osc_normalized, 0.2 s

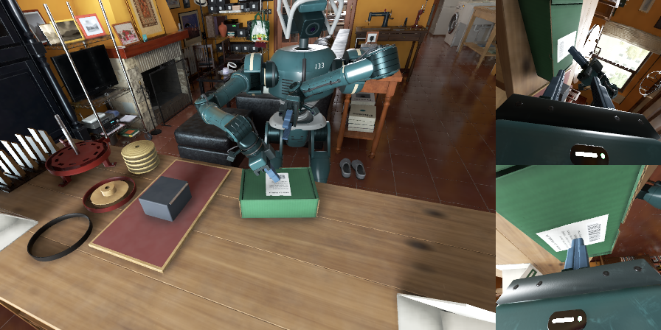R 569 -98 952, -4 50 -86, -100 -8 0, 0. L 412 -69 1035, 92 -22 -34, 35 0 94, 50. Base. Camera 1176 -79 1450, -80 -14 -59, -13 99 -6

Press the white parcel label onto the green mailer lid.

[-0.010, -0.003, -0.074, -0.001, -0.006, 0.000, 0.99, -0.006, 0.001, 0.008, 0.000, 0.000, 0.000, 0.09, 0.000, 0.000, 0.000]
